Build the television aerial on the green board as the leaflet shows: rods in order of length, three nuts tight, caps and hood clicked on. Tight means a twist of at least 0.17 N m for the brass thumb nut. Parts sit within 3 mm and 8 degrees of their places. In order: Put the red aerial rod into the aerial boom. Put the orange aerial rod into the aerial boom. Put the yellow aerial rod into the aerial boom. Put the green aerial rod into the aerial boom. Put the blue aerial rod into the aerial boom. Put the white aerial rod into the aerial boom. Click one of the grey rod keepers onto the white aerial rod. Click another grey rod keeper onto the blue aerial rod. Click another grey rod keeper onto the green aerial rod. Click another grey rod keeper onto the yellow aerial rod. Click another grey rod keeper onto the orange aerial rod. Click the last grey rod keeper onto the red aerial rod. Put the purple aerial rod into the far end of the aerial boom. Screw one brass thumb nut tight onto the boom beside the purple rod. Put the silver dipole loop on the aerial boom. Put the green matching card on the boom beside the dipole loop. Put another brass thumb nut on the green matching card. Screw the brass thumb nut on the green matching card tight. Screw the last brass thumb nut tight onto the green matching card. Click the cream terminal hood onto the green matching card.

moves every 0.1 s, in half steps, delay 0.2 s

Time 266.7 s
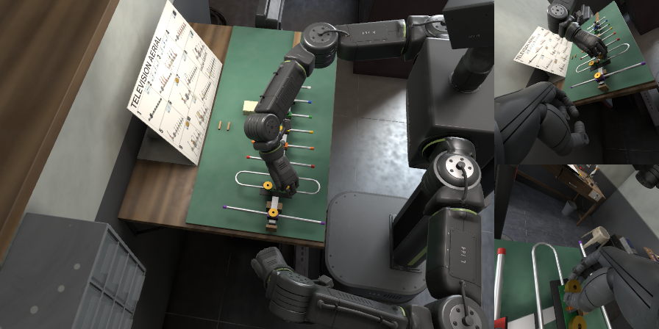C561 R519759381500600500558500419017t512524604i520552605m505555605r492536547l481535543e543708460 L508733314500600500537500407003t515472591i515449592m505463562r491466556l482467550e586701280

Rt502518494
Rm499490496
Rt502519494i498492498
R505500503
R507500504
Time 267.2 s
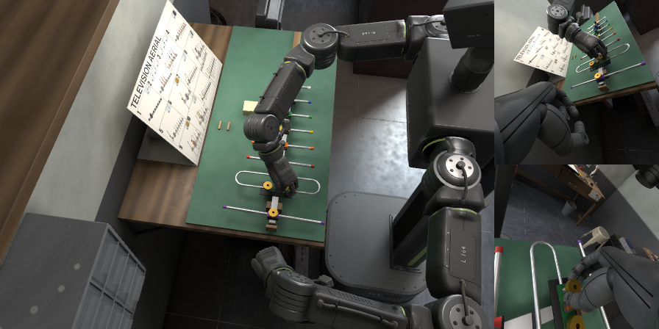C561 R518759381500600500558500419016t512524604i520552605m505554605r492536547l481535543e543708460 L508733314500600500537500407003t515472591i515449592m505463562r491466556l482467550e586701280

R507504504t502516495m500491497
R505506503t502514496i499493498m500493497
R503508503t501512497i499494498m500494498
R501508502t501510497i499495498
R502508500
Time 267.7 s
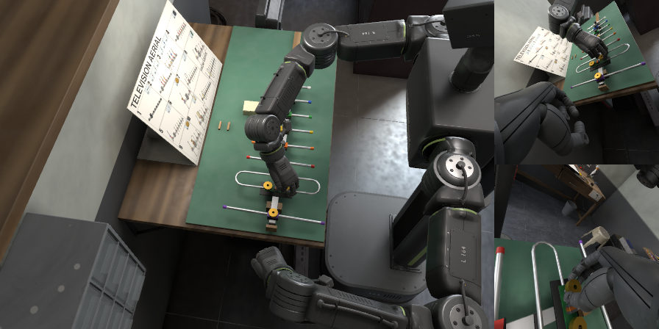C561 R519760381500600500558500419016t512525604i520552605m505555605r492536547l481535543e543708460 L508733314500600500537500407003t515472591i515449592m505463562r491466556l482467550e586701280

R504508501t501509498i499496499m500495498
Rt501511497i499495499m500494498
Rt501516495i499493498m500493497
hold
Rt501515495
